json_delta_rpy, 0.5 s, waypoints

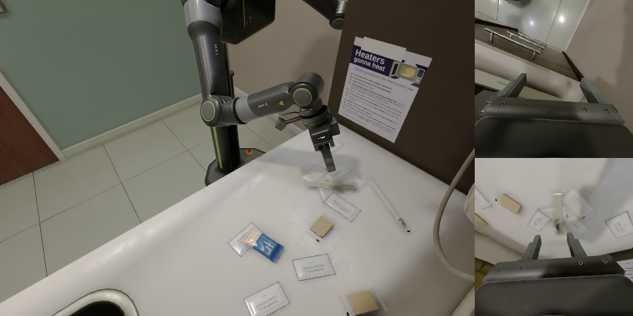R 601 -367 107, 40 1 -91, -49 85 -20, 52. L 607 429 90, 0 0 -100, 0 100 0, 110. Camera 724 -884 616, -47 54 -70, 80 59 -8

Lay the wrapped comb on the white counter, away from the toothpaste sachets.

{"right": {"position": {"x": 49.5, "y": 20.4, "z": -58.4}, "rotation": {"roll": 2.8, "pitch": 20.7, "yaw": -2.0}}, "left": {"position": {"x": -0.4, "y": 0.4, "z": 0.1}, "rotation": {"roll": 0.0, "pitch": -0.1, "yaw": 0.0}}}
